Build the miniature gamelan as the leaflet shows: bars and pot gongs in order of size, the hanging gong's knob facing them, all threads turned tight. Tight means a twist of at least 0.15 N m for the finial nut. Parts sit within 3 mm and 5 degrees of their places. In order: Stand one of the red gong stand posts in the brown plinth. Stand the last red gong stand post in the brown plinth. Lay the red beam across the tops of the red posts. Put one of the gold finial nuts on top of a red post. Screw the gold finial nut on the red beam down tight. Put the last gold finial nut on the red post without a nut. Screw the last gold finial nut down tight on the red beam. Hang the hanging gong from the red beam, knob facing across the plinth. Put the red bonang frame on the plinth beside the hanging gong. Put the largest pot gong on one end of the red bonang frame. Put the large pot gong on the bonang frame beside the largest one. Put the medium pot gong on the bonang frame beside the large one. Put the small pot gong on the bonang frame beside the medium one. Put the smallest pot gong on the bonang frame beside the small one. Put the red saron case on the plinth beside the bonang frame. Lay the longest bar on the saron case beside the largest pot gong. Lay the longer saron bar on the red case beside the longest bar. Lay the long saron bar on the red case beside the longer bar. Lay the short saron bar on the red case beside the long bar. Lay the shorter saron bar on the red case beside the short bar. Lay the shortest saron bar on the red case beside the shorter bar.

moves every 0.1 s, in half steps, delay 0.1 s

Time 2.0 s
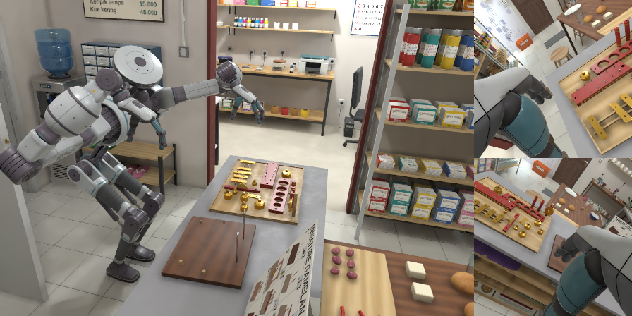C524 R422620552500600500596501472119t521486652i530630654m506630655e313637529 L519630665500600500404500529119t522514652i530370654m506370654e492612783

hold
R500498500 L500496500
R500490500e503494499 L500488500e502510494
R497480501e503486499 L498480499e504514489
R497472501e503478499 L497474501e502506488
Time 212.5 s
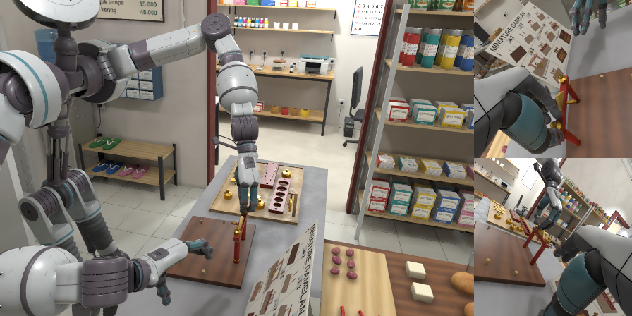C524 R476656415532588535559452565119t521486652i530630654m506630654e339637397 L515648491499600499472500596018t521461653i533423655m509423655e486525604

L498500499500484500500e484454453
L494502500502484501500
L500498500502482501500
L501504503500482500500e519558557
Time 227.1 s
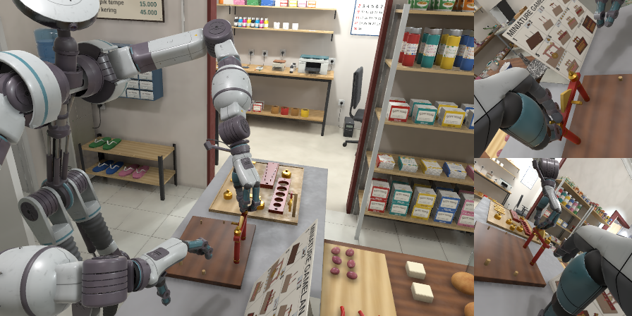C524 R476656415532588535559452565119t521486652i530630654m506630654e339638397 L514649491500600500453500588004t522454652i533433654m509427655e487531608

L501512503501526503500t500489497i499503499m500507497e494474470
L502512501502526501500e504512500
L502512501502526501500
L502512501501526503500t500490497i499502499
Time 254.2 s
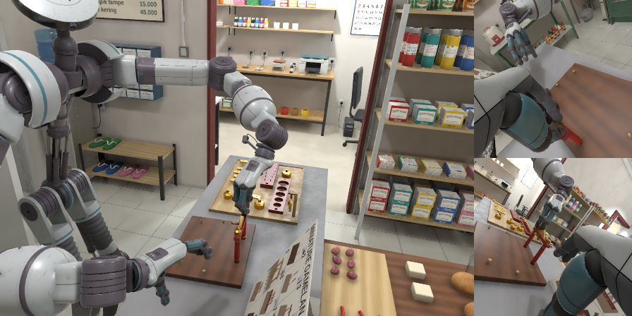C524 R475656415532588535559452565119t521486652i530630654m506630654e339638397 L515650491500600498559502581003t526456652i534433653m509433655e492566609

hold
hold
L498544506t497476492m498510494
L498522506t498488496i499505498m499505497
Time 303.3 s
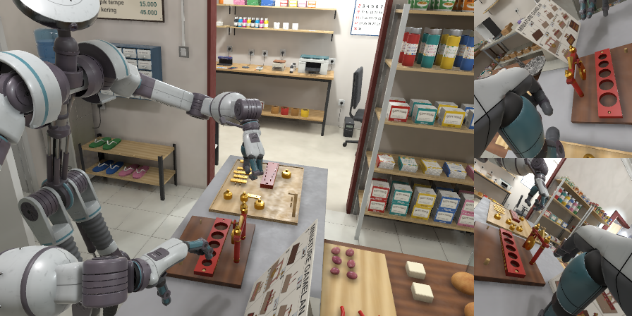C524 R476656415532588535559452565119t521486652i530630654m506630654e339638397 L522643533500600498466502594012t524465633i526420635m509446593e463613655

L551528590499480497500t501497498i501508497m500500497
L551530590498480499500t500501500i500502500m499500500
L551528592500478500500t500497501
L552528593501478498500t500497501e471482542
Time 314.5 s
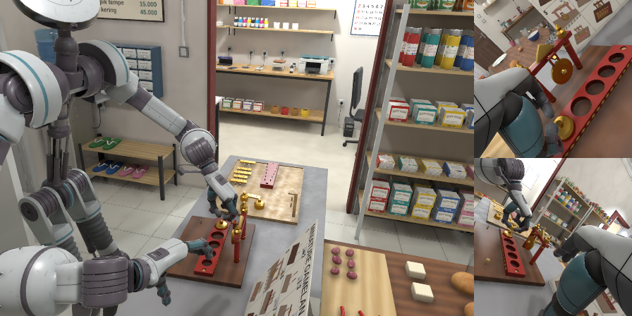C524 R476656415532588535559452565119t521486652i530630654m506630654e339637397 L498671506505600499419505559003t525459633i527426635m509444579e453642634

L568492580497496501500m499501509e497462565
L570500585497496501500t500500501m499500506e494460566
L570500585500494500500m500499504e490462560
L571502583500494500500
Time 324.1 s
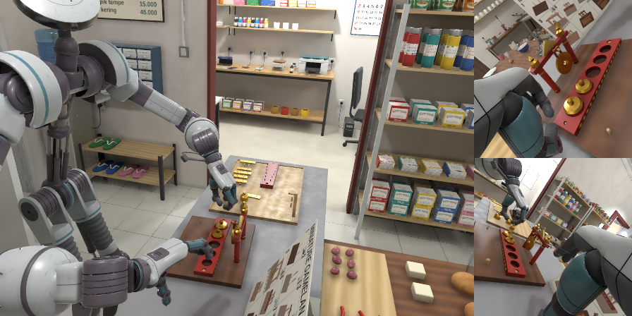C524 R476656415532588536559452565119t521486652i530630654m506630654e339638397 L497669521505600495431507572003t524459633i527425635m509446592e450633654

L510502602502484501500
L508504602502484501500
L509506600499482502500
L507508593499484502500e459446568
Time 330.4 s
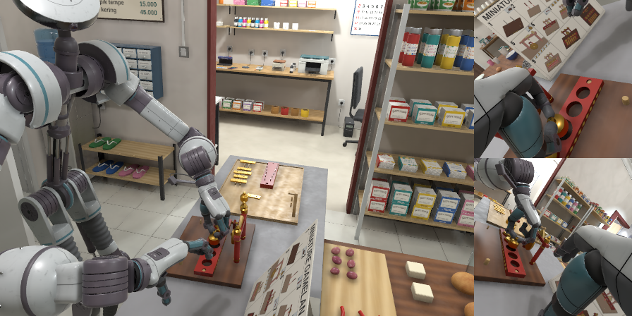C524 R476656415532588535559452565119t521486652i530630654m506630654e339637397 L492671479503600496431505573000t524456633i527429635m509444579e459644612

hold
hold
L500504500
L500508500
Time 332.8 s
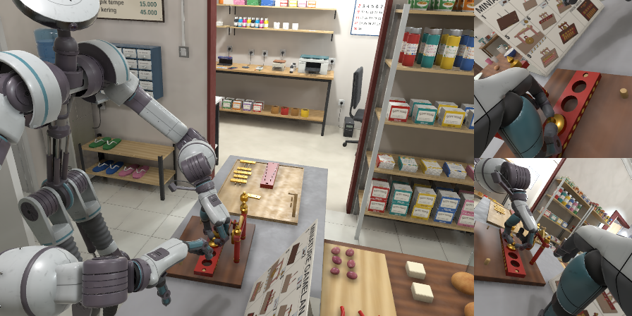C524 R476656415532588535559452565119t521486652i530630654m506630654e339637397 L492677479503600496431505573003t523459633i527427635m509444579e458646613

L500484500
L500464500i500499500m500500501
L502440505t501499500i500499500m500501506
L506426513501498498500m500502509
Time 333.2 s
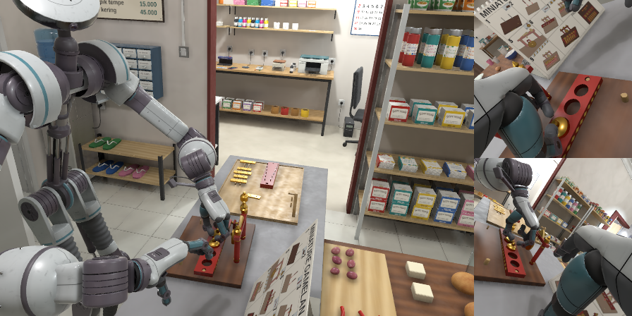C524 R476656415532588535559452565119t521486652i530630654m506630654e339637397 L492672479503600496431505573005t523460633i527425635m509444579e459645613

L511424534500496500500m500502509e524468522
L518432558500492500500m500500507e520466544
L527454581500492500500m500499505
L528480594501492503500
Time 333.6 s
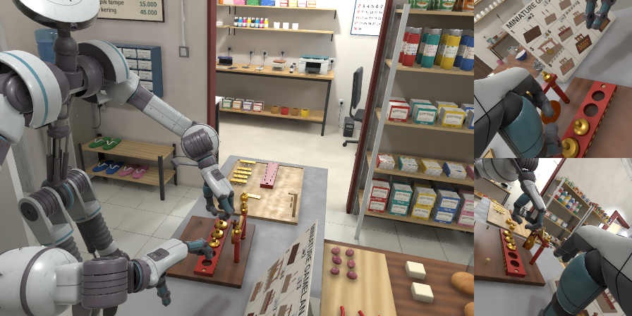C524 R476656415532588536559452565119t521486652i530630654m506630654e339638397 L495656488505600495429507570004t524459633i527424635m509446590e463638617

L531502599501492503500
L531514598502492501500m500500501
L532520596500492500500e470480589
L532522596500490500500e468476589
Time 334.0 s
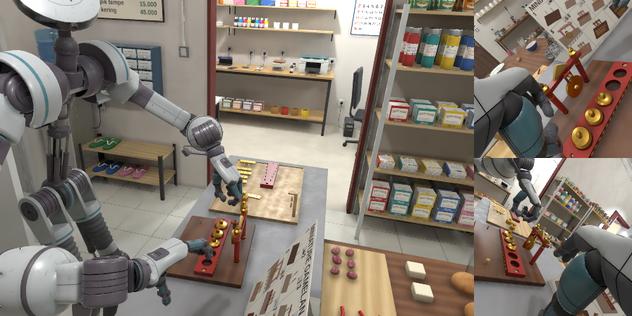C524 R476656415532588535559452565119t521486652i530630654m506630654e339638397 L501657509504600496425506565004t524459633i527424635m509446592e459635636

L531524598502490501500
L529524597502492501500
L529524597500492500500
L529526597500492500500
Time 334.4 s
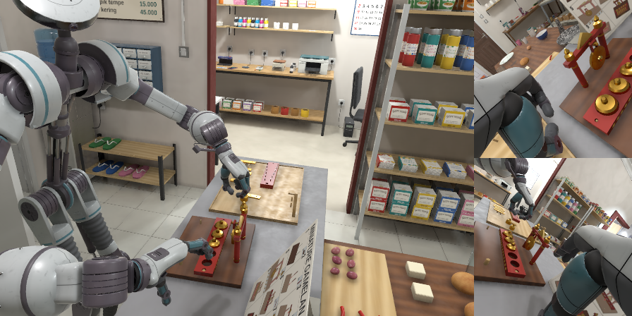C524 R476656415533588535559452565119t521486652i530630654m506630654e339638397 L508662530504600497420505560004t524459633i527424635m509446593e452630654

L530526595500492500500
L531526593500490500500e464462566
L527530585500492500500
L523530573500494500500
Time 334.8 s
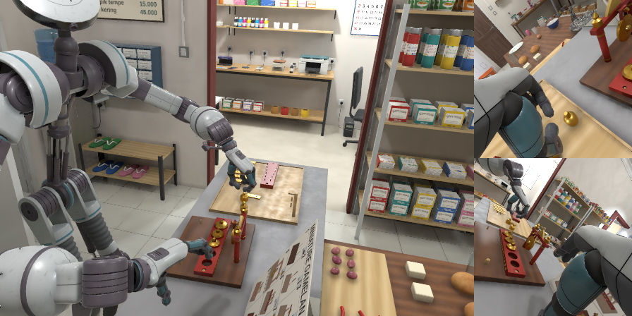C524 R476656415533588535559452565119t521486652i530630654m506630654e339638397 L515668551504600497417505555004t524459633i527424635m509446593e443623670

L515530551500496500500
L510526530500496500500
L504518512
hold
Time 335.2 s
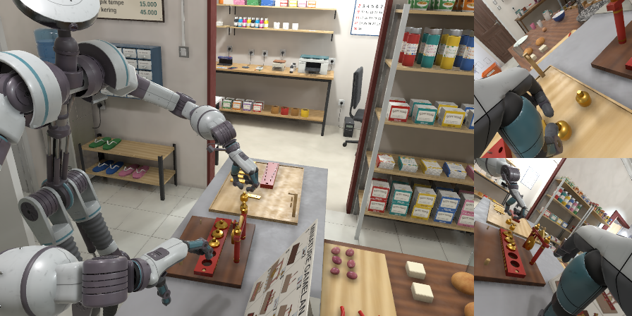C524 R476656415532588535559452565119t521486652i530630654m506630654e339638397 L518674560504600497415505552004t524459633i527424635m509446593e438619677

L500500500
hold
L500502500
L501514498
L501526498
L501528498
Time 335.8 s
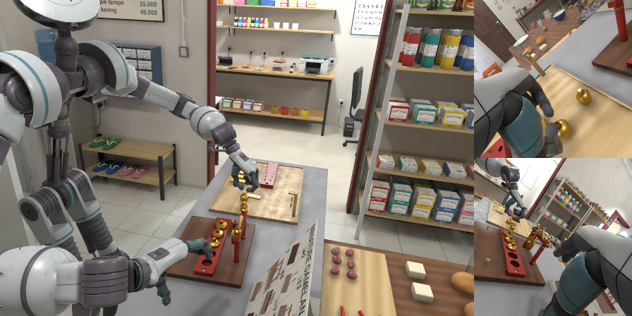C524 R476656415532588535559452565119t521486652i530630654m506630654e339637397 L518675560504600497415505552004t524459633i527424635m509446593e437620677

L500520500
L500510500
Lt500500501
hold
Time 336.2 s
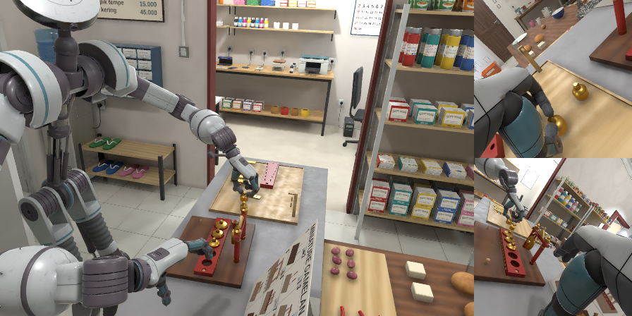C524 R476656415532588535559452565119t521486652i530630654m506630654e339637397 L518680560504600497415505552004t524459633i527424635m509446593e437622676

hold
Lt500497500i500503500
Lt500501500i500504500
Lt500501500i500505500
Lt500501500i500505500
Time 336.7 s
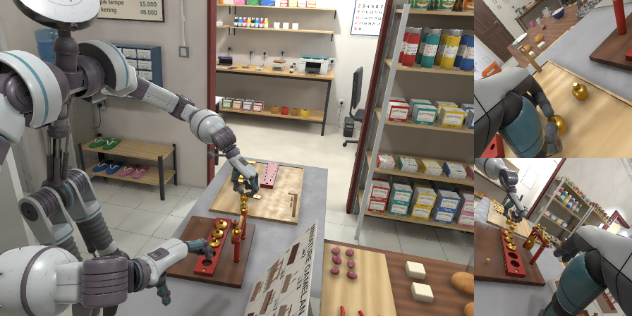C524 R476656415532588535559452565119t521486652i530630654m506630654e339638397 L518679560504600497415505552002t524458633i527426635m509446593e437622676

L500502500t500496499i500502499m500500499
Lt501492497i501504497m500500496
Lt502489495i502507495
Lm500500496
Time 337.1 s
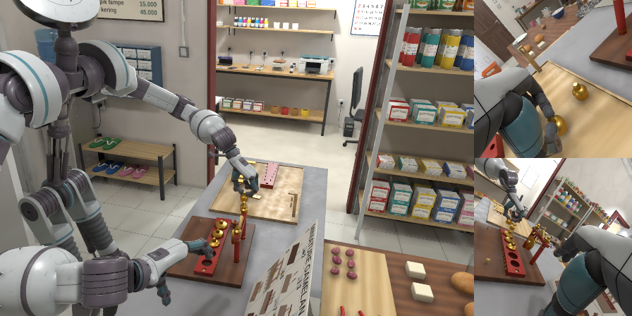C524 R476656415532588535559452565119t521486652i530630654m506630654e339638397 L518680560504600497415505552000t524457632i527429634m509446589e436622676

L500496500i501508496m500500496
L500490500t501491497m500500496
L502482501m500500496
L500476500m500500496
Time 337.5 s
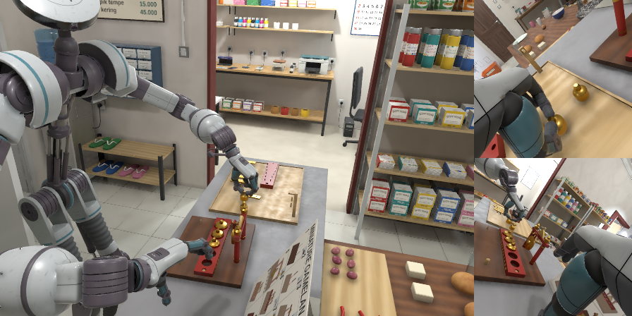C524 R476656415532588535559452565119t521486652i530630654m506630654e339638397 L518678560504600497415505552000t524456632i527429634m509446585e437621676

L500472500
L500472500m500500496
L500480500
hold
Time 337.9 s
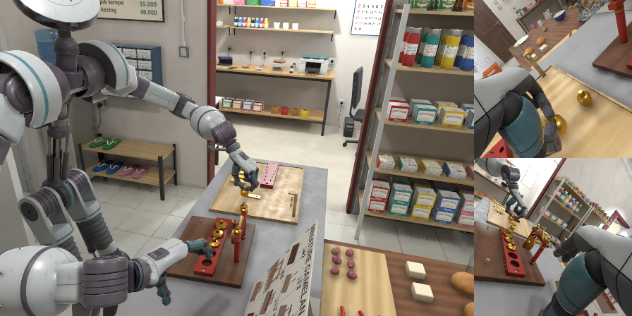C524 R476656415532588535559452565119t521486652i530630654m506630654e339637397 L518672560504600497415505552000t524456632i527429634m509445580e438619677

L500498500m500499499
hold
hold
L500482496
L497462490
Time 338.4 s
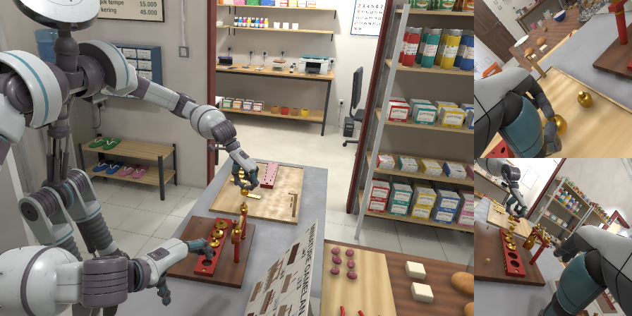C524 R476656415532588535559452565119t521486652i530630654m506630654e339638397 L518672560504600497415505552000t524456632i527429634m509445579e438619677

L493446474500502500500
L486442454e532500473
L478448429502502501500e541514454
L474458411e548528435
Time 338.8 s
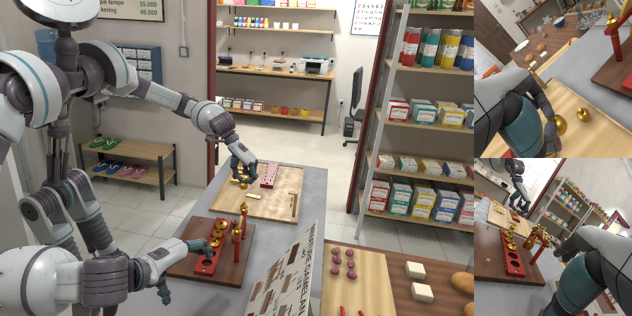C524 R476656415532588535559452565119t521486652i530630654m506630654e339637397 L516660553504600497415505553000t524456632i527429634m509445579e442618674

L471470401500502500500
L470480399500504500500
L468484398
L468488398500502500500
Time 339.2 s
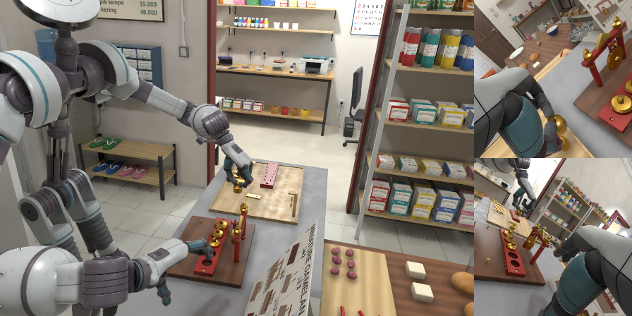C524 R476656415532588535559452565119t521486652i530630654m506630654e339637397 L509655532504600497416505555000t524456632i527429634m509445579e451626659

L468490398500502500500
L468490398500504500500e536524405
L468490398e534518404
L468490398500502500500e529518402
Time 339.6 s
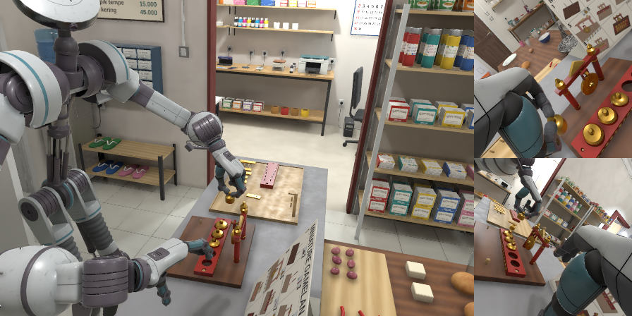C524 R476656415532588535559452565119t521486652i530630654m506630654e339637397 L502652510504600497417505556000t524456632i527429634m509445579e459633638

L468492398500502500500e523518400
L468496398500504500500e521516401
L469506401e513516404
L472518406500502500500e504516412
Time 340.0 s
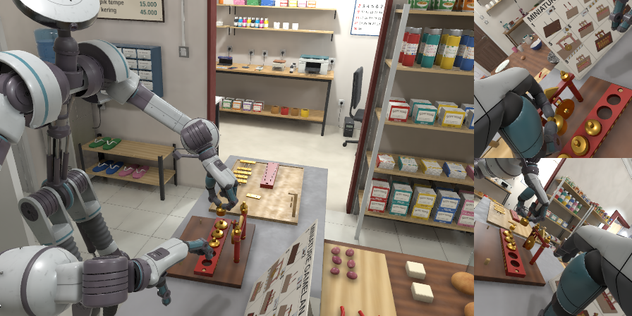C524 R476656415532588535559452565119t521486652i530630654m506630654e339637397 L496651488503600497419504558000t524456632i527429634m509445579e465637616

L474530417e495518428
L479544432498502499500
L484556453498502499500
L490556470
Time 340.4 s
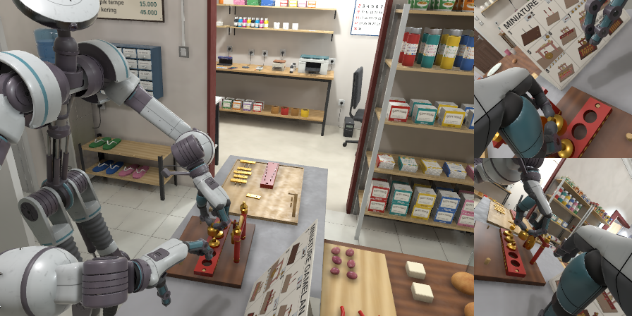C524 R476656415532588535559452565119t521486652i530630654m506630654e339637397 L490661470503600497419504559000t524456632i527429634m509445579e463642598

L494552487498502499500
L498544495
L501534498
L500524500
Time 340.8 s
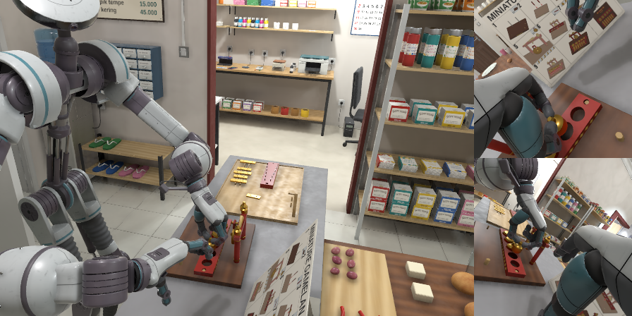C524 R476656415532588535559452565119t521486652i530630654m506630654e339637397 L489670468503600497420505560000t524456632i527429634m509445579e460645597

L500512500e500500504
hold
hold
hold
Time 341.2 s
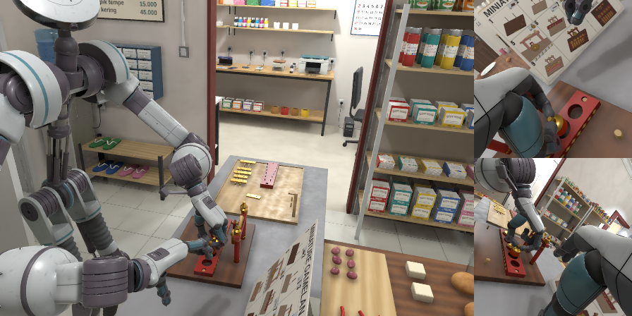C524 R476656415532588535559452565119t521486652i530630654m506630654e339637397 L489672468503600496420505560000t524456632i527429634m509445579e460646598

L498504499501500498500
L498508499
L500510500
L502508501
L500508500
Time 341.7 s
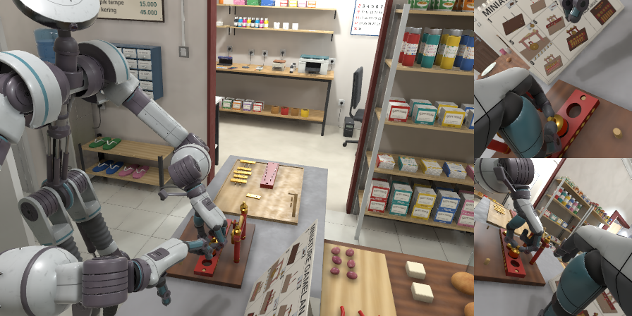C524 R476656415532588535559452565119t521486652i530630654m506630654e339638397 L489673468504600497420505560000t524456632i527429634m509445579e459646598

L500508500
L500512500
L500514500
L500512500
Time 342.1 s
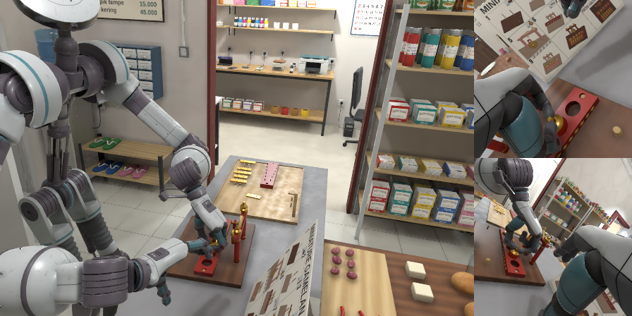C524 R476656415532588535559452565119t521486652i530630654m506630654e339637397 L489676468504600497420505560000t524456632i527429634m509445579e458647598

L500506500
hold
hold
Lt502496498i501504498
Lt500500499i500501500
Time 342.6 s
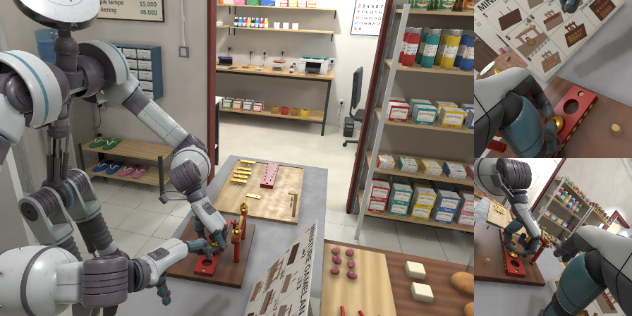C524 R476656415532588535559452565119t521486652i530630654m506630654e339637397 L489677468504600497420505560000t524456632i527429634m509445579e458647599

Lt500501500i500499500
hold
Lt500501500i500499500
Li500499500
L500490500
